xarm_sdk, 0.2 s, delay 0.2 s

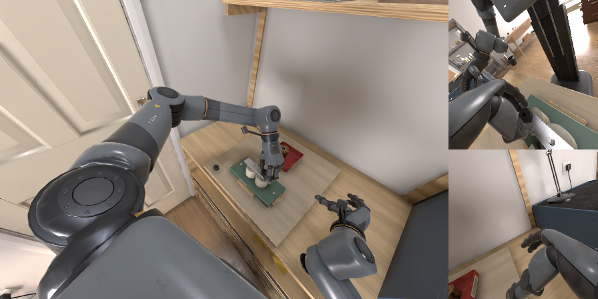R 492 -145 169, 70 41 -58, 50 -87 0, 85, tips 17 -4 124, 28 97 125, 6 97 124, -13 40 67. L 498 93 129, -1 1 -100, 66 75 0, 34, tips 17 -21 123, 26 -72 125, 6 -72 124, -13 -40 66. Base. Camera 117 44 637, 57 37 -73, 55 -84 0
right.set_servo_cartesian([492.1, -145.0, 168.9, -179.9, -54.3, 29.9])
right.set_gripper_position(748)
right.move_thumb(16.6, -3.9, 123.6)
right.move_index(28.1, 96.7, 125.0)
right.move_middle(5.6, 97.4, 124.4)
right.move_ring(-13.1, 40.3, 66.9)
left.set_servo_cartesian([498.4, 93.1, 128.6, -179.9, -1.1, 138.6])
left.set_gripper_position(300)
left.move_thumb(16.8, -21.4, 123.2)
left.move_index(25.8, -71.6, 124.8)
left.move_middle(5.6, -71.9, 124.5)
left.move_ring(-13.1, -39.8, 66.5)
base.move(0.0, 0.0, 0.0)

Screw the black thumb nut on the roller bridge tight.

right.set_servo_cartesian([491.7, -145.4, 169.1, -179.9, -54.3, 29.9])
right.set_gripper_position(749)
right.move_thumb(16.8, -3.8, 123.5)
right.move_index(27.9, 96.9, 125.0)
right.move_middle(5.6, 97.5, 124.3)
right.move_ring(-13.2, 40.2, 66.6)
left.set_servo_cartesian([497.9, 93.1, 128.9, -180.4, -0.4, 191.4])
left.set_gripper_position(304)
left.move_thumb(16.9, -21.3, 123.3)
left.move_index(25.5, -72.3, 124.7)
left.move_middle(5.6, -72.2, 124.3)
left.move_ring(-13.3, -39.9, 65.9)
base.move(0.1, 0.0, 0.0)
